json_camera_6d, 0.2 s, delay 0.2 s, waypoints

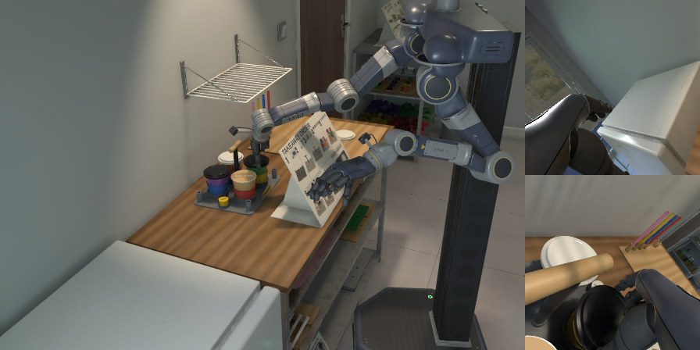R -23 -60 1973, 4 86 50, -14 -50 86, 66, tips 14 -9 124, 15 101 125, 6 44 66, -10 42 58, -22 41 53. L 177 60 1374, -42 87 26, 82 24 52, 96, tips 15 12 123, 21 -106 124, 4 -106 125, -13 -107 122, -28 -104 102. Base. Camera 1009, -5 -88 -48
{"right": {"position": [-0.023, -0.060, 1.973], "rotation": [-0.989, 0.103, -0.104, -0.141, -0.495, 0.857], "gripper": 0.066, "thumb": [0.014, -0.009, 0.124], "index": [0.015, 0.101, 0.125], "middle": [0.006, 0.044, 0.066], "ring": [-0.010, 0.042, 0.058], "little": [-0.022, 0.041, 0.053]}, "left": {"position": [0.177, 0.060, 1.374], "rotation": [-0.390, -0.426, 0.816, 0.821, 0.241, 0.518], "gripper": 0.096, "thumb": [0.015, 0.012, 0.123], "index": [0.021, -0.106, 0.124], "middle": [0.004, -0.106, 0.125], "ring": [-0.013, -0.107, 0.122], "little": [-0.028, -0.104, 0.102]}, "base": [0.000, 0.000, 0.000]}

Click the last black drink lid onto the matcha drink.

{"right": {"position": [-0.023, -0.056, 1.975], "rotation": [-0.987, 0.110, -0.117, -0.157, -0.493, 0.855], "gripper": 0.050, "thumb": [0.015, 0.017, 0.126], "index": [0.016, 0.074, 0.128], "middle": [0.006, 0.044, 0.065], "ring": [-0.010, 0.043, 0.058], "little": [-0.021, 0.041, 0.053]}, "left": {"position": [0.177, 0.060, 1.374], "rotation": [-0.388, -0.427, 0.817, 0.824, 0.235, 0.515], "gripper": 0.096, "thumb": [0.015, 0.012, 0.123], "index": [0.021, -0.106, 0.124], "middle": [0.004, -0.106, 0.125], "ring": [-0.013, -0.107, 0.122], "little": [-0.028, -0.104, 0.102]}, "base": [0.000, 0.000, 0.000]}
